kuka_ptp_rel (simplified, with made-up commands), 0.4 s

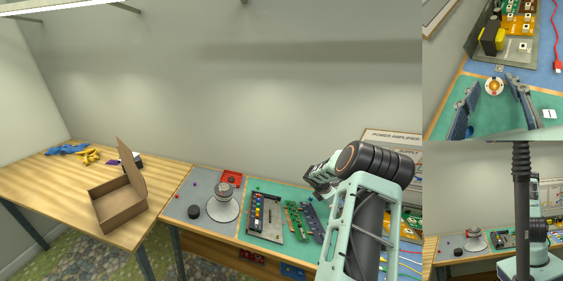R joints 35 53 12 85 -79 40 -69, 570 -446 31, 13 -65 -75, -98 -21 1, 62. Torso joints 329. Camera 11 140 674, 88 4 -47, 5 -100 0

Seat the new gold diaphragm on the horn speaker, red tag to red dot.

PTP_REL {A1 -0.18, A2 0.50, A3 -0.25, A4 -0.16, A5 -0.36, A6 -0.20, A7 0.53}
